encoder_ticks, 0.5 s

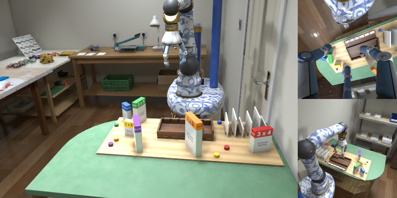R joints -12 -19 -20 113 -7 85 -45, 307 -71 299, 0 -1 -100, 78 62 -1, 76, tips 0 -52 147, 37 22 147, -37 22 147. Torso joints 514. Base. Camera 1473 51 596, -91 -19 -38, -18 98 -5
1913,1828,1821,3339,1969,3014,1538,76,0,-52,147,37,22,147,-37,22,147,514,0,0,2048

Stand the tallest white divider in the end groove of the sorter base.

1931,1882,1975,3361,2032,2948,1982,34,0,-31,147,18,10,147,-18,10,147,514,0,0,2048
